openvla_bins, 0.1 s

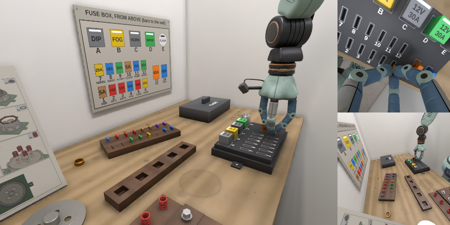R 297 43 526, 4 95 32, 62 -27 74, 3, tips 0 -12 146, 6 4 145, -8 5 145. Base. Camera 282, -4 -95 -31

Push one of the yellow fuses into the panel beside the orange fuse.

128 128 128 128 128 128 0 128 128 128 128 128 128 128 128 128 128 128 128
